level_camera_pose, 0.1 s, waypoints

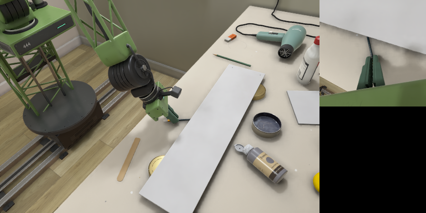R 1 602 511, 50 87 0, -1 0 -100, 4. Camera 603, -7 72 69, 100 9 0
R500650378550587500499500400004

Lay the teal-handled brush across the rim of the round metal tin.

R499650378550587500500500400000
